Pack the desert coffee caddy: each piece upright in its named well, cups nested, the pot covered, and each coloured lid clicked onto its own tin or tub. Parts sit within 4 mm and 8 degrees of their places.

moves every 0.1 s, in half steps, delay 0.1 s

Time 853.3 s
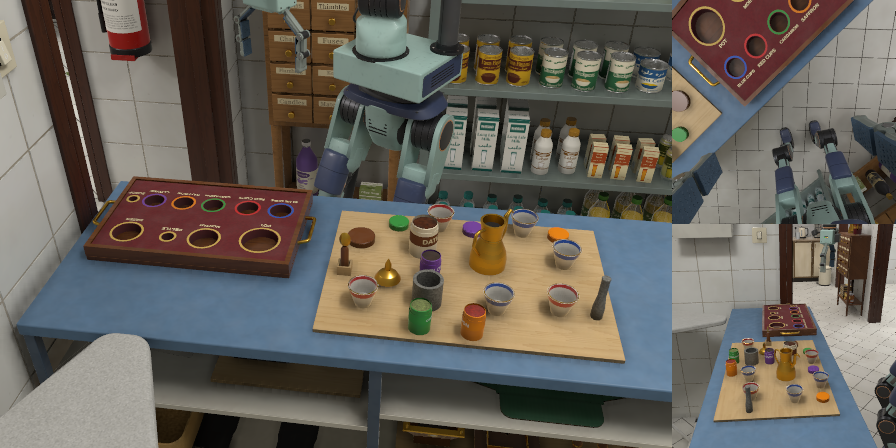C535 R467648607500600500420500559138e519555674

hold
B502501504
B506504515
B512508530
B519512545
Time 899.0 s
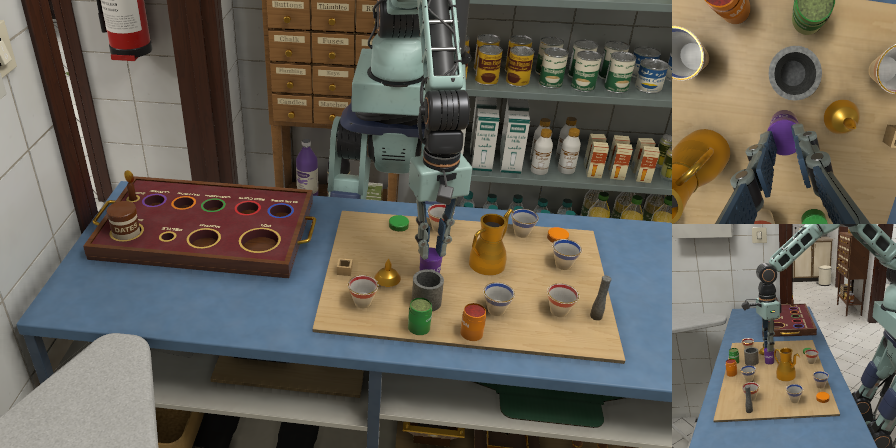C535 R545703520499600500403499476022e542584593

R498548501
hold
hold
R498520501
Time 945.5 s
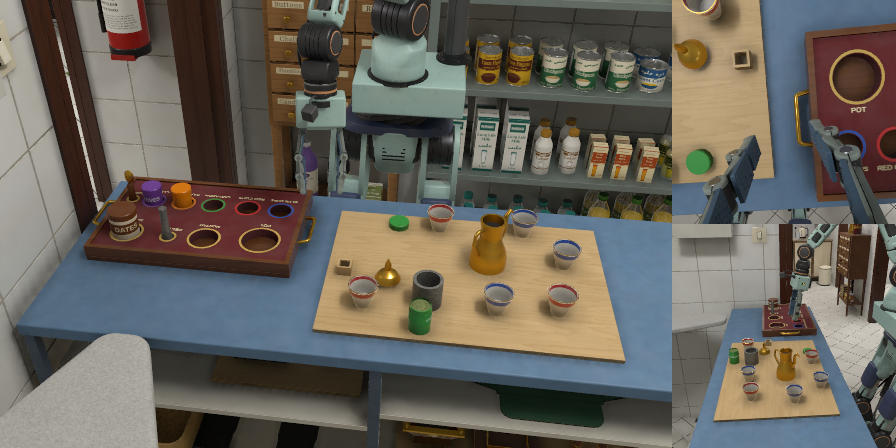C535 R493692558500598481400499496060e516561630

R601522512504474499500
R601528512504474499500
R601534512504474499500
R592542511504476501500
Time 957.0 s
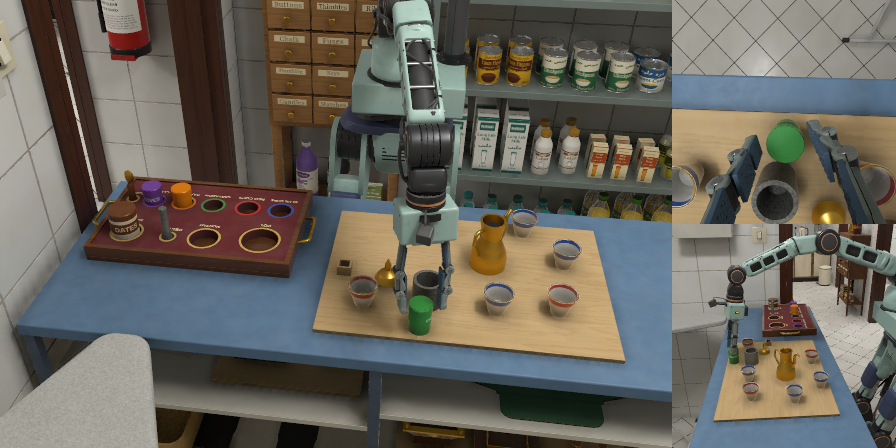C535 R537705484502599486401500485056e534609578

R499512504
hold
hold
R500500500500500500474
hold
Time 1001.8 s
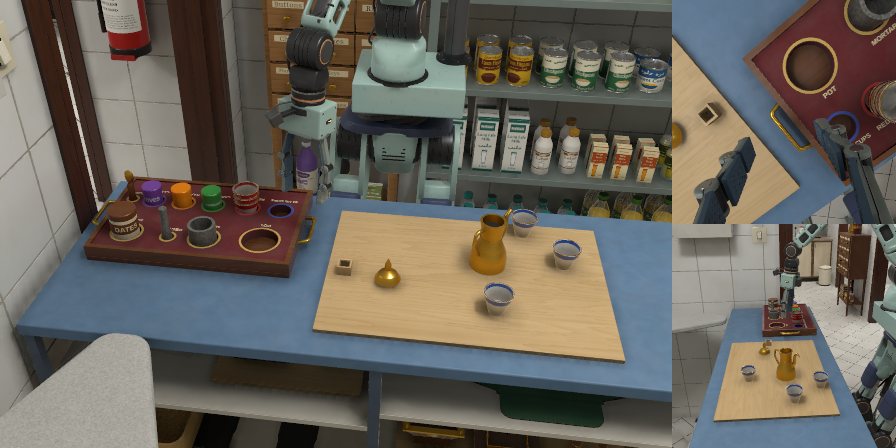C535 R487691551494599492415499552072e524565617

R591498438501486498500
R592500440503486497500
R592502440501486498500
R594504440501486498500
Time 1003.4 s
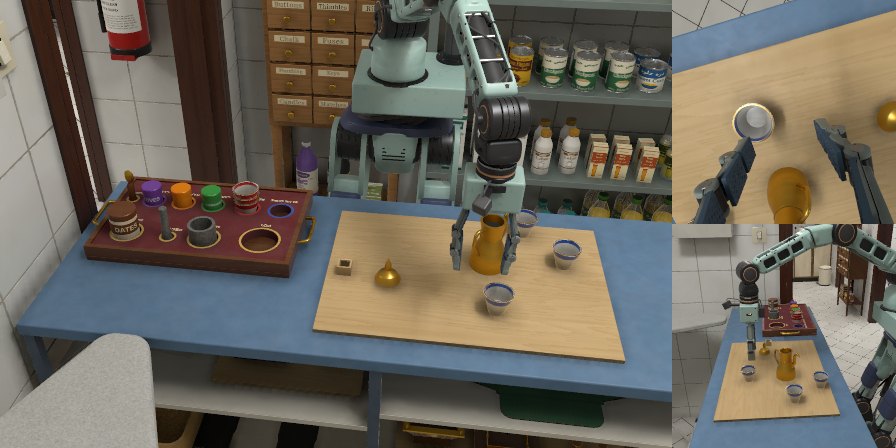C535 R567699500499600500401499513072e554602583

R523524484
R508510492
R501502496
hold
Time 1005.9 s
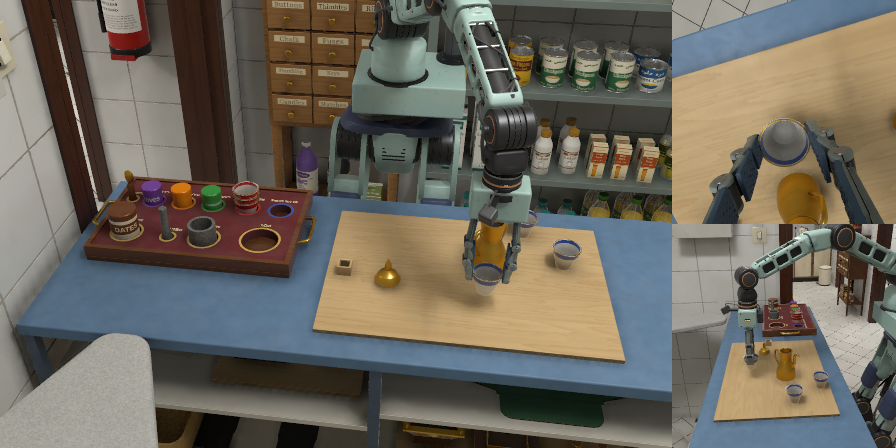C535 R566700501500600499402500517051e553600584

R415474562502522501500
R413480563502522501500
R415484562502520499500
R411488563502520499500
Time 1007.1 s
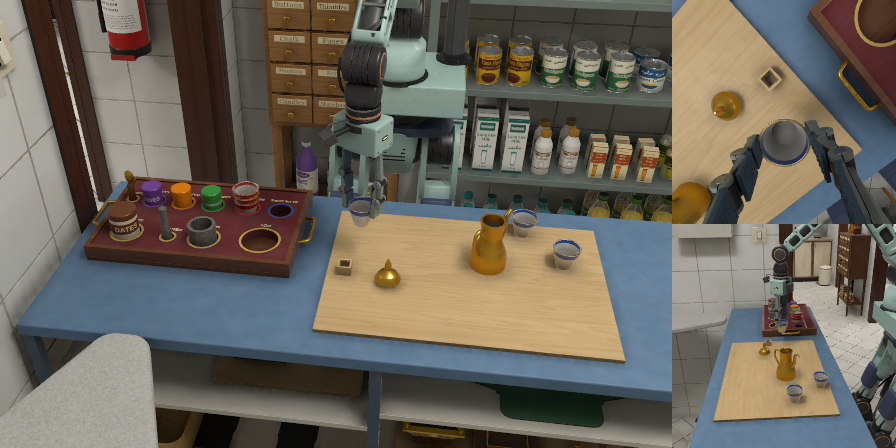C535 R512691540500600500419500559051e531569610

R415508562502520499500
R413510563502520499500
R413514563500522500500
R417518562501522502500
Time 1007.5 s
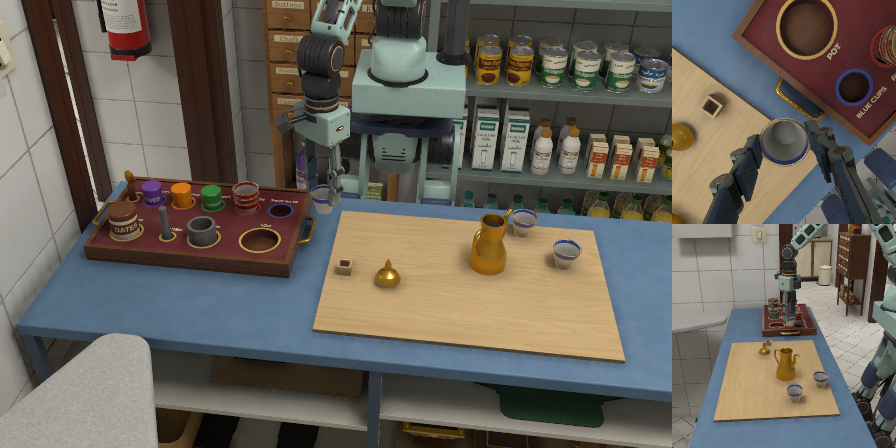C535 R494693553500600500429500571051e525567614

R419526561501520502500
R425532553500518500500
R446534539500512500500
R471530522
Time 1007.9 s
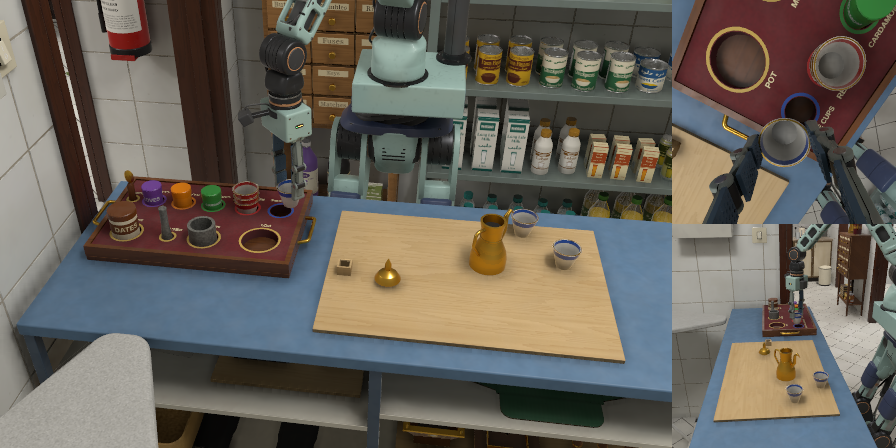C535 R474698568500600500443500582051e517568616

R488520509
hold
hold
hold
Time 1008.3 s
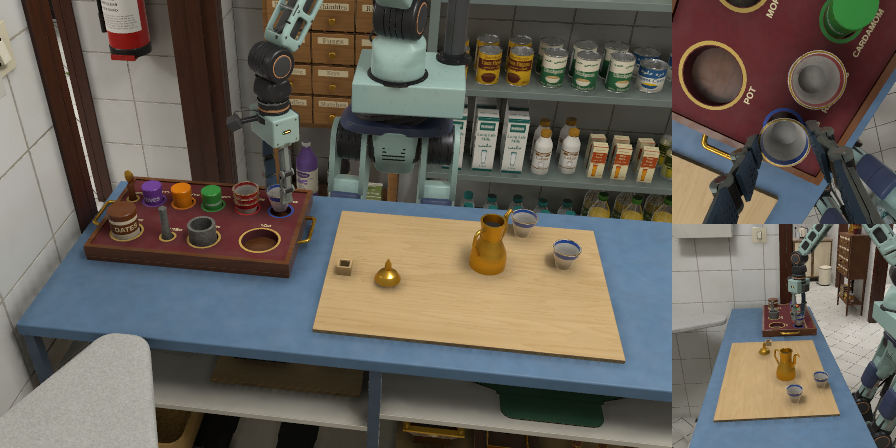C535 R470703571500600500444500583051e514570614

R500514500
R499530498
R499536498
R501528498
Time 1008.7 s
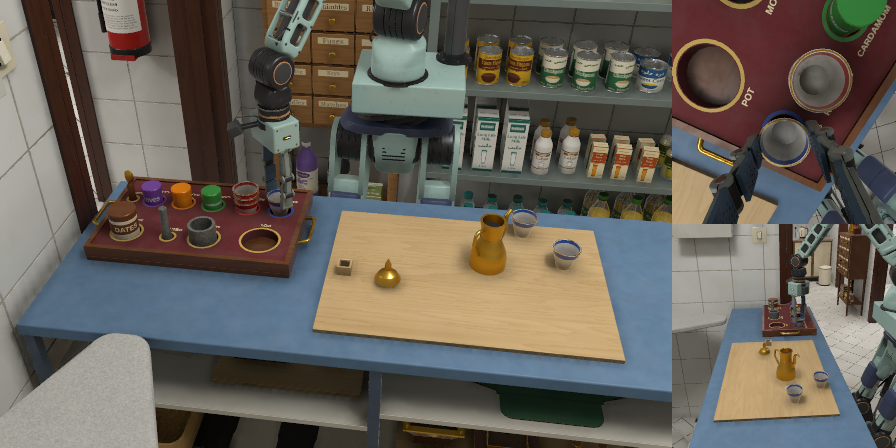C535 R470707570500600500444500583051e513571613

R502516499
hold
hold
R500500500
hold
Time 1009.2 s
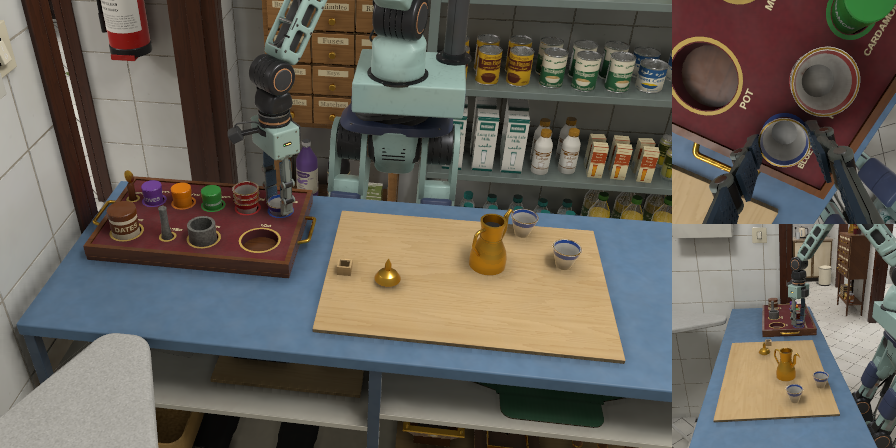C535 R470709570500600500444500583051e512573611

hold
hold
R500500500500500500513
hold
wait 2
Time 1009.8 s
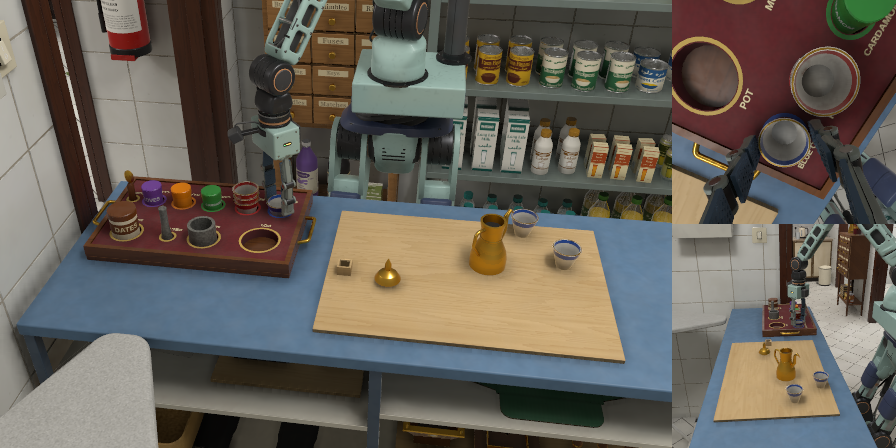C535 R470709570500600500444500583064e512573611

R502494499
R506476498
R520462499500498500500
R552456494500488500500
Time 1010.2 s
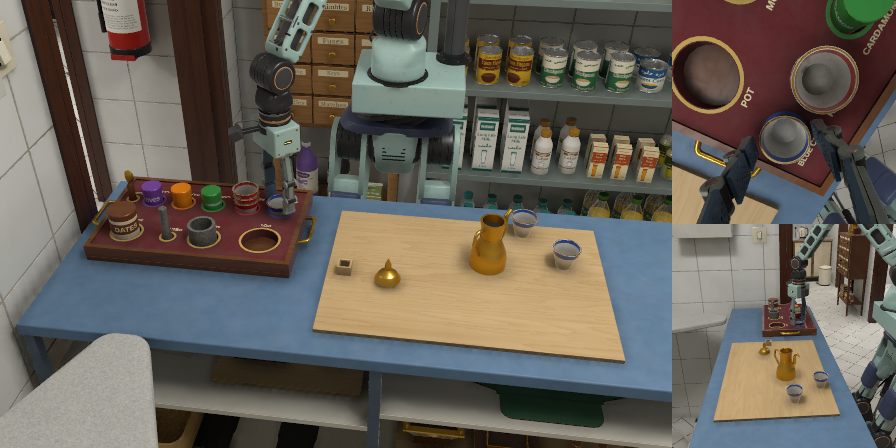C535 R470707570500600500444500583065e513572612

R584460490500480500507
R600468488500474500500
R604478487502472499500
R606484486502472499500
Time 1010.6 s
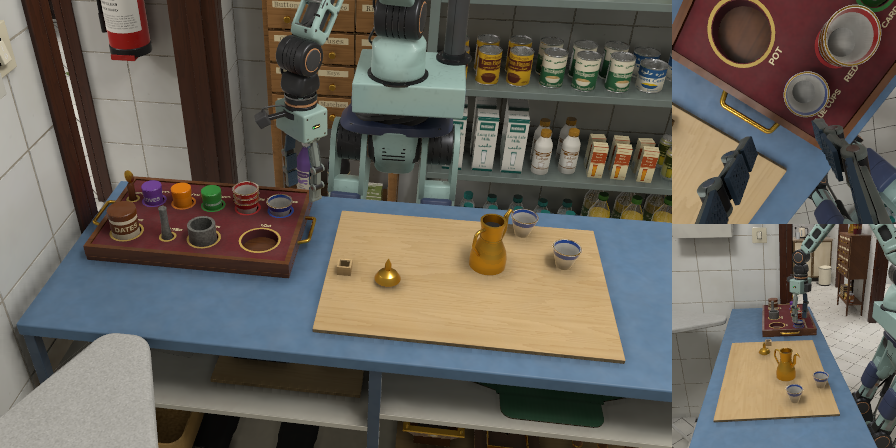C535 R483699569500600499436500577068e522565618

R604486487502474499500
R606488486500472500500
R604492487500472500500
R607494488499472498500
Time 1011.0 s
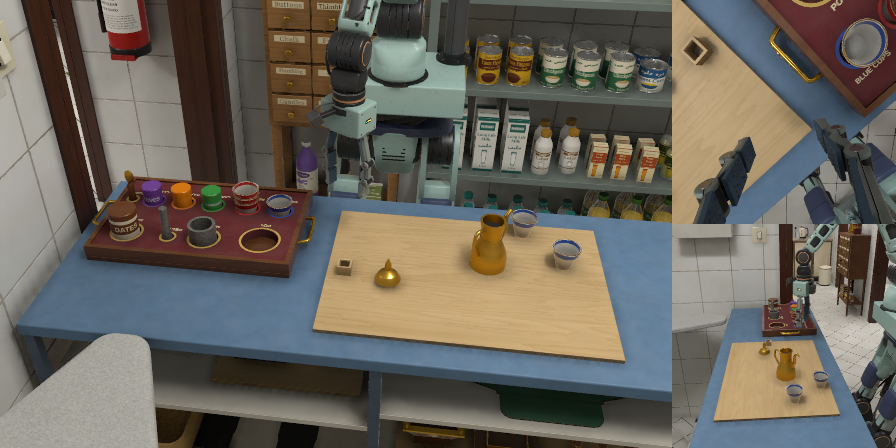C535 R509695566499600500420499559072e531561623

R607494488501472498500
R606496486501474498500
R607498484499472498500
R606498486500472500500
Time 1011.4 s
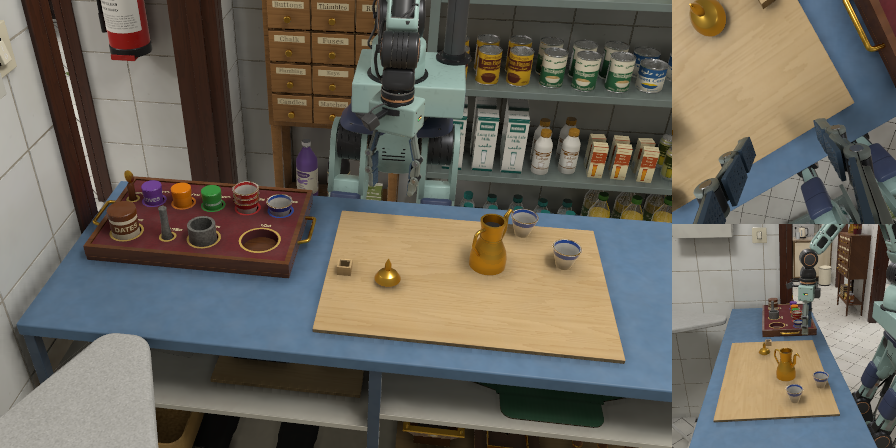C535 R529694564499600500410499544072e539560624

R606500486500474500500
R608502485499472498500
R606504486499472498500
R608506487499472498500
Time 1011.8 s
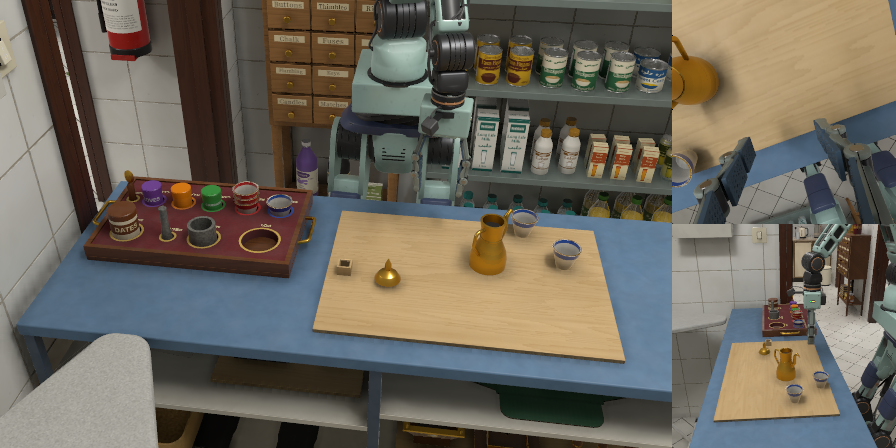C535 R555694560499600500402499522072e546562622

R610510487499472498500
R608512485499472498500
R604516487500472500500
R600524488500474500500
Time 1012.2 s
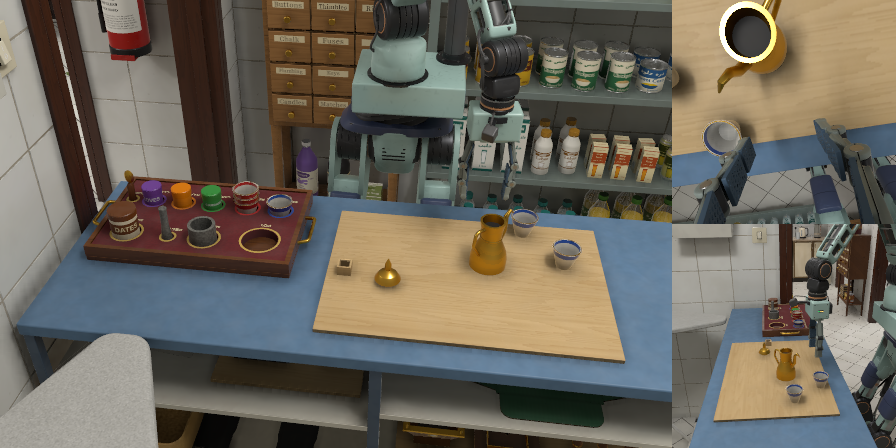C535 R578696558499600500400499501072e554565617

R586530489499478498500
R560532492499486498500
R530526496
R512516499
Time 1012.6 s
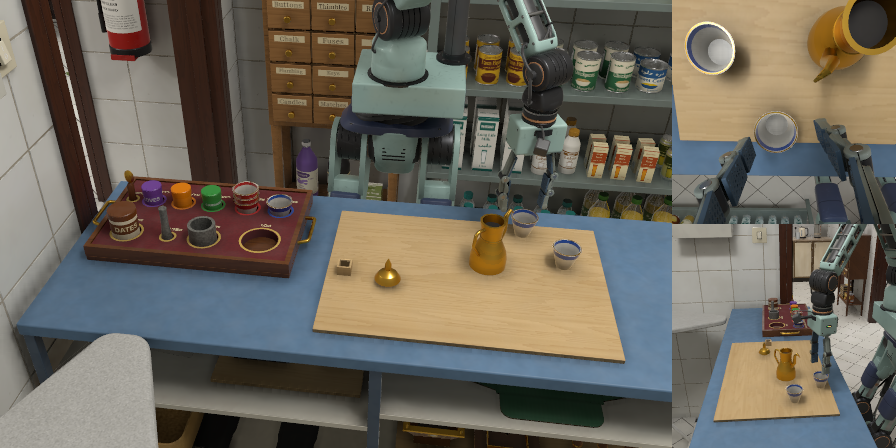C535 R597702556499600500401499485072e563572611

hold
hold
hold
hold
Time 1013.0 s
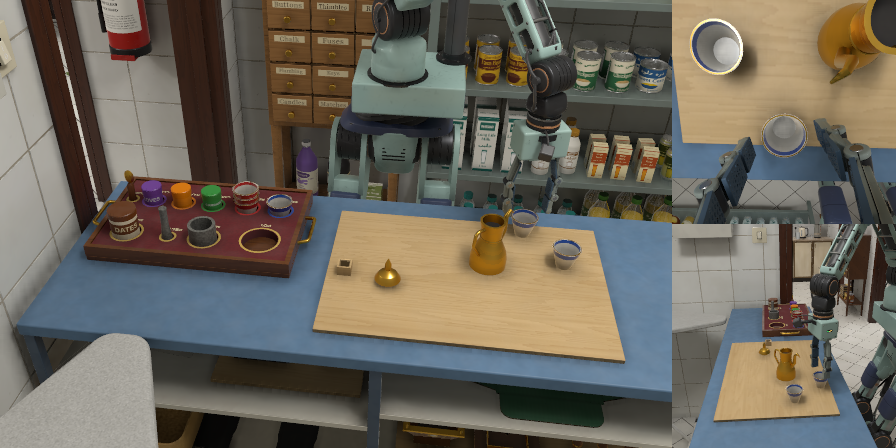C535 R598704556500600500401500485072e564573610

R500514500
R500526500
R500530500
R500524500
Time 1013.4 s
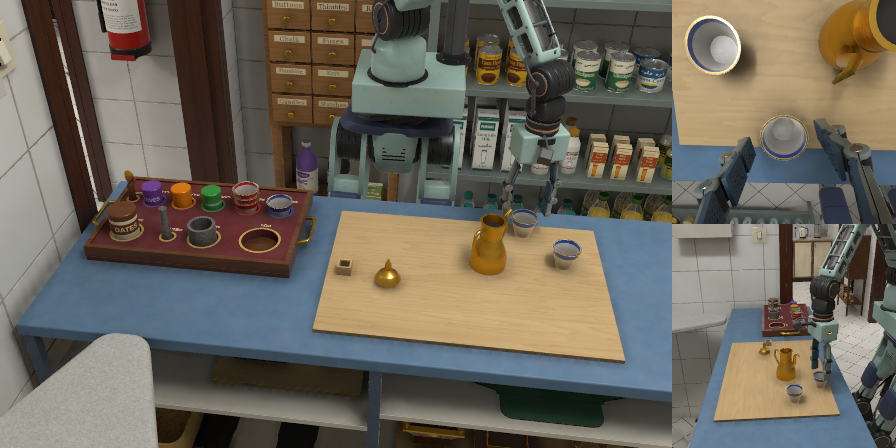C535 R598707556500600500401500485072e564574608

R501516502
hold
hold
R500498500500500500471
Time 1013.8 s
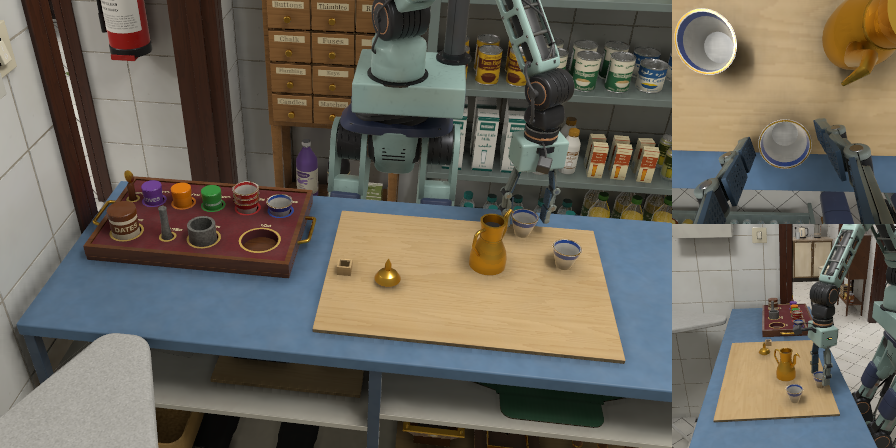C535 R598710556500600500401500485072e565576607

hold
R500500500
hold
hold
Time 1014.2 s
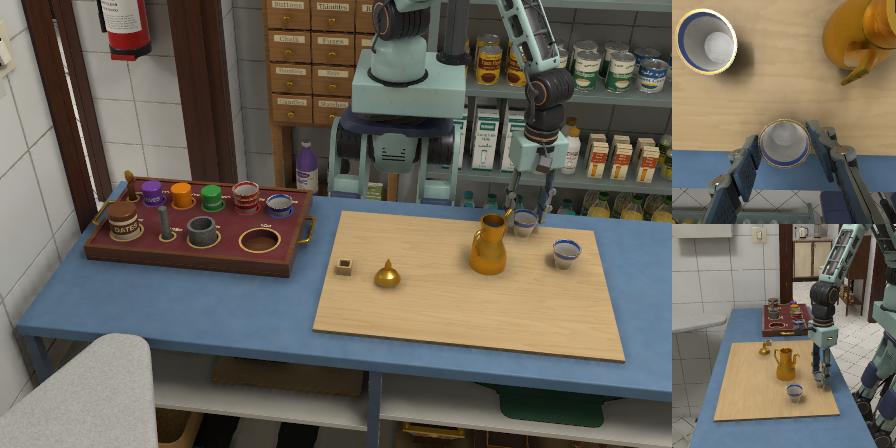C535 R598710556500600500401500485054e565576607

hold
R498498499
R488482501
R474464503500502500500
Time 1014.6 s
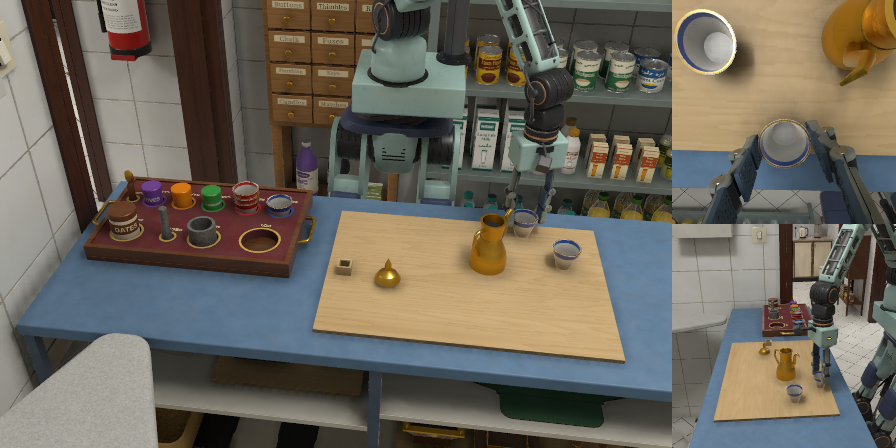C535 R598710556500600500401500485054e565576607

R446456508500512500500
R420458511500522500500
R402464512500528500500
R398470513500528500500
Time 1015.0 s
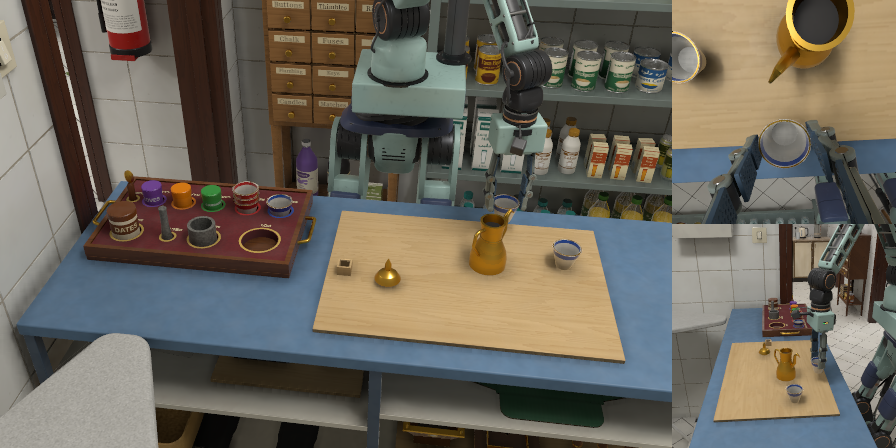C535 R585701557500600499400500496054e558569613

R398476513502526501500
R398478513502526501500
R398482513501528502500
R396482513501528502500
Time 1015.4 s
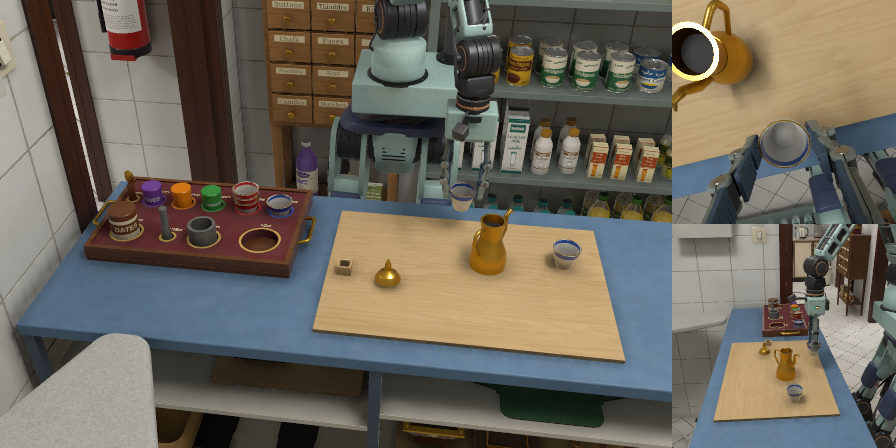C535 R562695560500600500401500516054e549563620

R398484513500526500500
R393486512500528500500
R396488513501526502500
R394488514501528502500
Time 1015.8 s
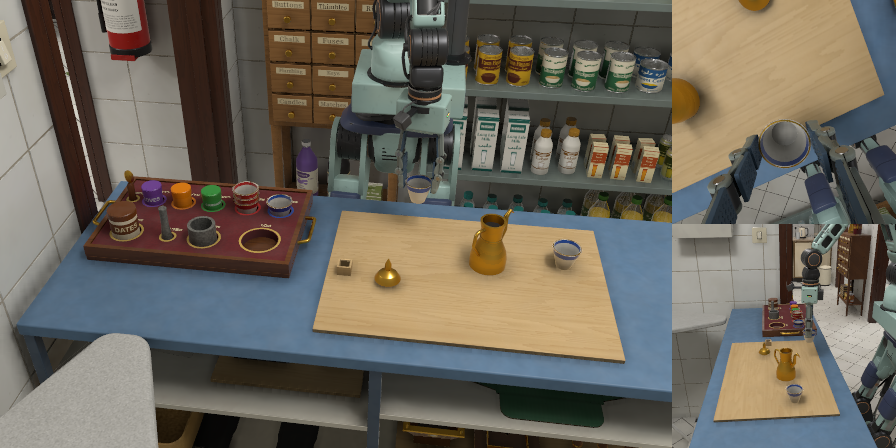C535 R539692562500600499407501537054e541560625

R394490514501528502500
R395492512500526500500
R397494511500526500500
R396496513501528502500
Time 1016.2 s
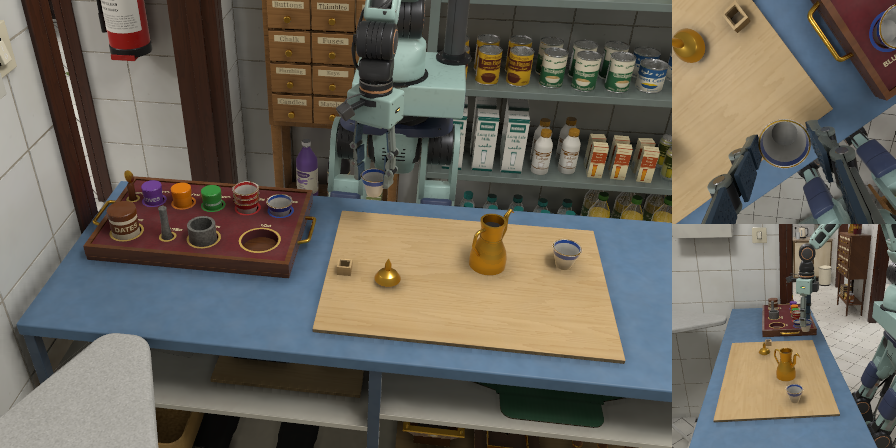C535 R519690565500600500415501552054e535559627

R394498514501528502500
R394500514501526502500
R394502514501526502500
R395506512500528500500
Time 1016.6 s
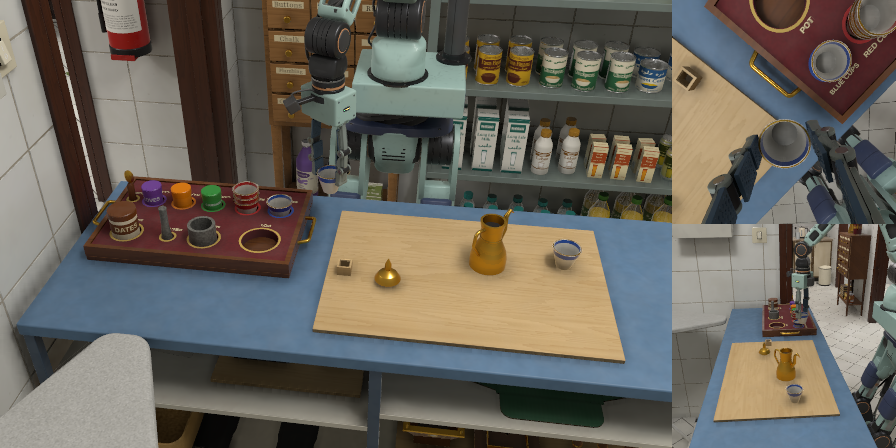C535 R494690568500600500429500570054e528560625

R400514512500526500500
R408520512501524502500
R432524508501516502500
R460526505
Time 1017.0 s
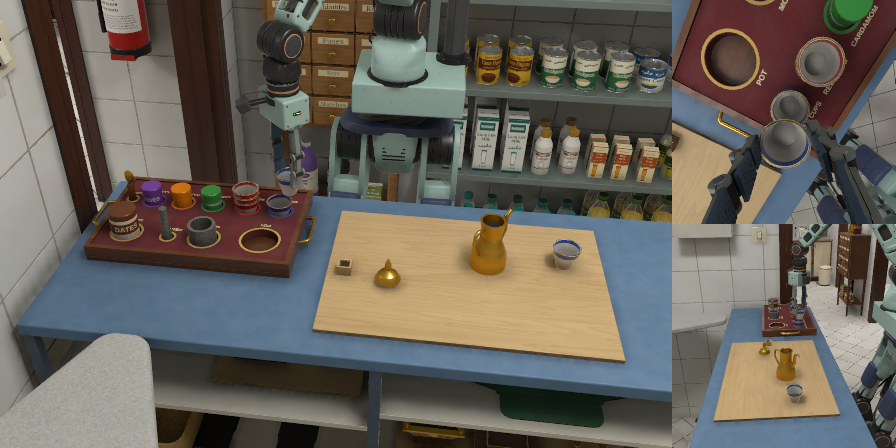C535 R473693570500600501444500583054e519565620

R486518502
R498506501499500502500
hold
hold
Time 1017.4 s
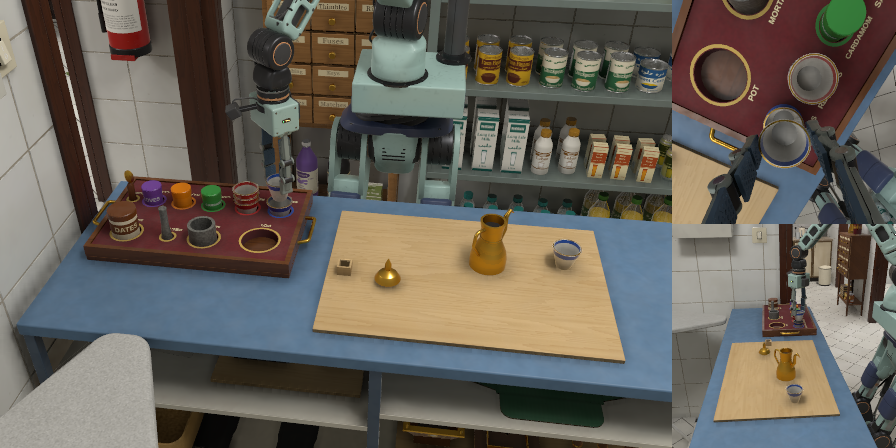C535 R470696570500600500444500583054e516567617

R500514500
R499526498
R499534498
R500536500
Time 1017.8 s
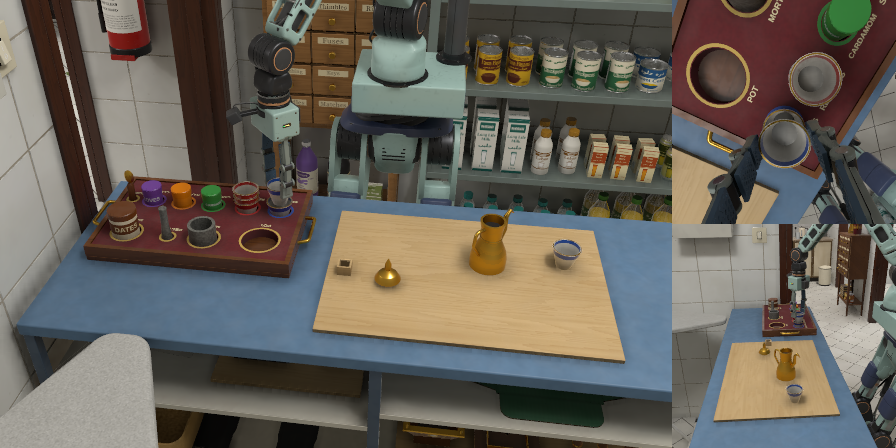C535 R470700570500600500444500583054e515568616

R500532500
R500526500
R500514500
hold
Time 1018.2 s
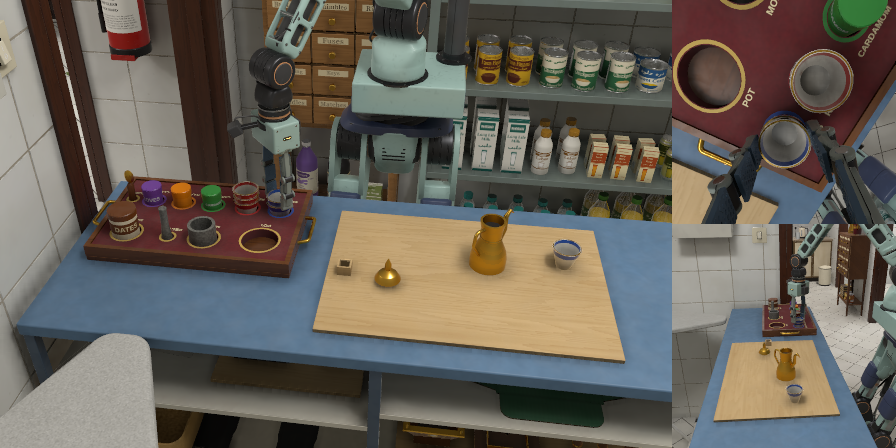C535 R470706570499600500444500583054e513571612

hold
R500502500500500500511
hold
hold
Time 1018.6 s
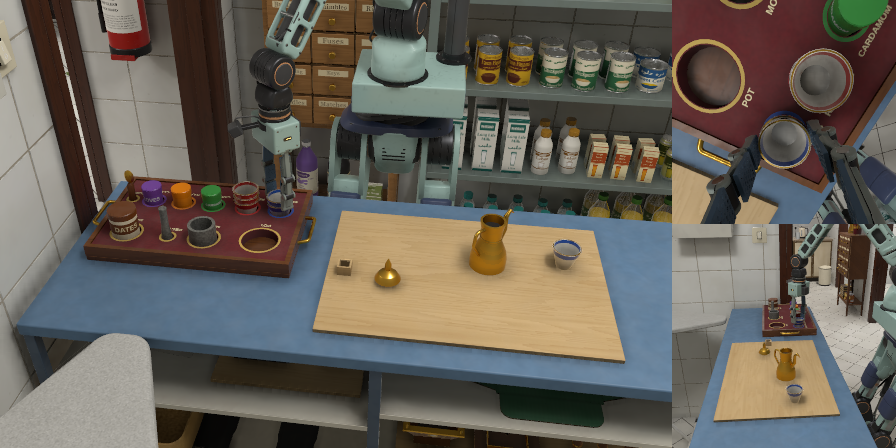C535 R470706570499600500444500583060e513571612

hold
R502488499
R508468498
R529454492500496500507
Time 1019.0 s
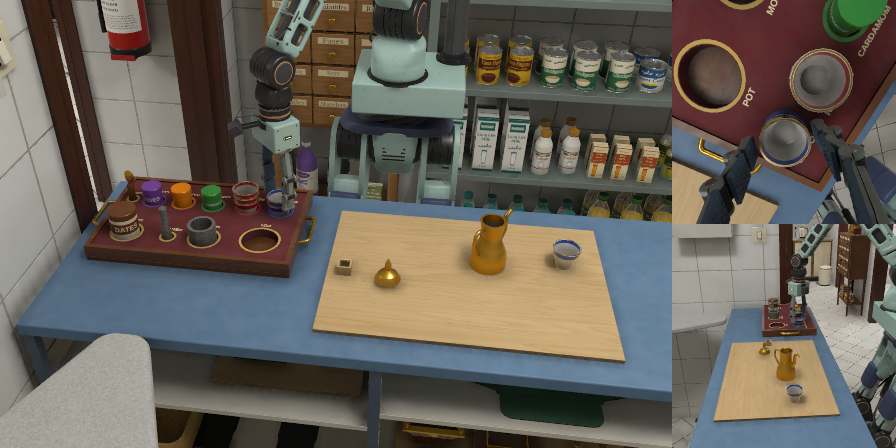C535 R470705570499600500444500583065e513571613

R559450482502490499500
R583454476502482499500
R596462470500478500500
R599468469500478500500
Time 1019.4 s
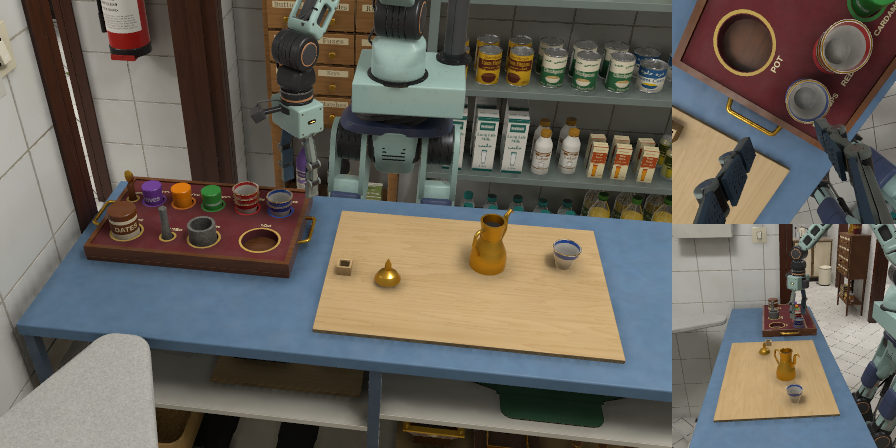C535 R484694566499600500436499577072e521565618

R603474468501478498500
R603478468501476498500
R601478469500476500500
R605480468500476500500
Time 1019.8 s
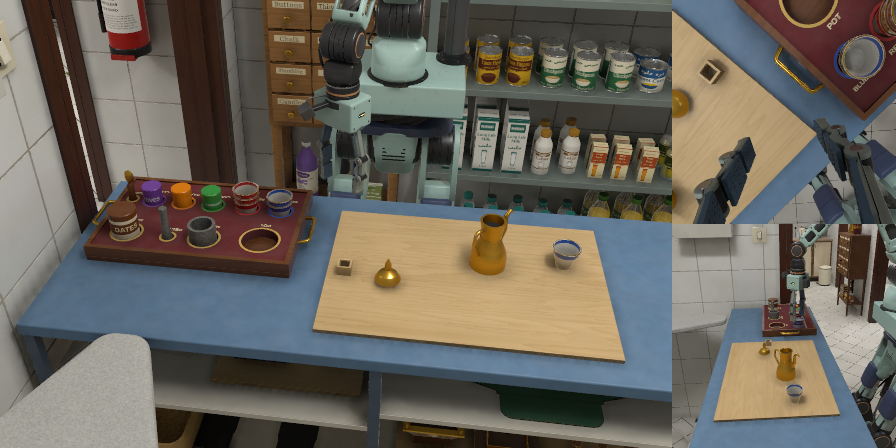C535 R506689560499600500424499565072e530562622

R604484470499476498500
R605486468499476498500
R605488468499476498500
R607490467500476500500
